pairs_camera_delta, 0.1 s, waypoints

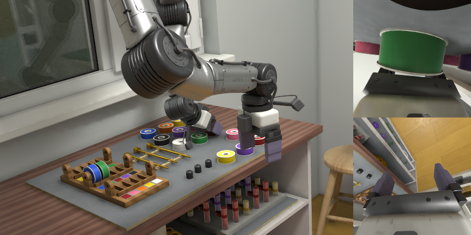R 196 76 1252, 10 95 31, 44 24 -87, 94. L 113 35 1771, 60 39 70, -71 -15 69, 60. Camera 628, -10 -95 -31

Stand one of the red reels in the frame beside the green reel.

R: rotation rx=+0.0 ry=+0.4 rz=+0.1 | L: position x=+0 y=+0 z=+0 rotation rx=-0.1 ry=+0.0 rz=+0.0 grip=-11
